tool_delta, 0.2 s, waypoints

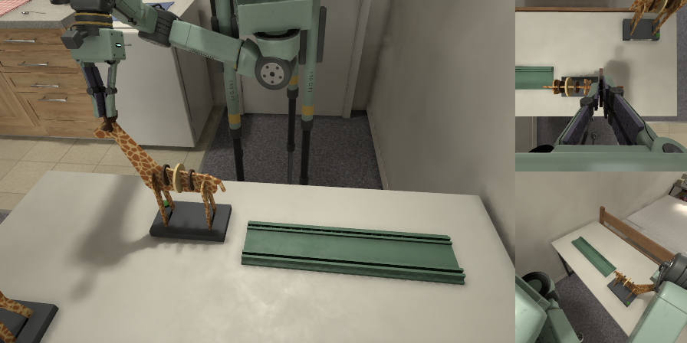R -326 342 562, -6 91 -41, -99 0 13, 5. Base. Camera 704, -3 69 72, 100 5 0

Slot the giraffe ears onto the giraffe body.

R497500507500500500495
